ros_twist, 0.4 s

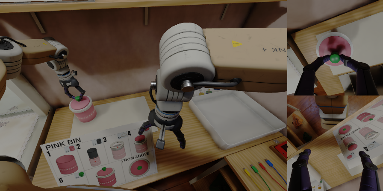R 282 32 303, 0 0 -100, 0 100 0, 126, tips 0 -74 146, 0 74 147. L 424 563 190, -1 0 -100, 32 -95 0, 21, tips 0 18 145, 0 -19 146. Base. Camera 95 30 687, 67 23 -70, 32 -95 0

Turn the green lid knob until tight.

right_twist: {linear: {x: 0.000, y: 0.000, z: 0.000}, angular: {x: 0.00, y: 0.00, z: 0.00}}
right_gripper: {position: 0.126}
right_thumb: {thumb_x: 0.000, thumb_y: 0.000, thumb_z: 0.000}
right_index: {index_x: 0.000, index_y: 0.000, index_z: 0.000}
left_twist: {linear: {x: 0.001, y: -0.001, z: 0.006}, angular: {x: 0.00, y: -0.01, z: 0.11}}
left_gripper: {position: 0.017}
left_thumb: {thumb_x: 0.000, thumb_y: 0.085, thumb_z: 0.050}
left_index: {index_x: 0.000, index_y: -0.124, index_z: 0.086}
cmd_vel: {linear: {x: 0.000, y: 0.000}, angular: {z: 0.000}}
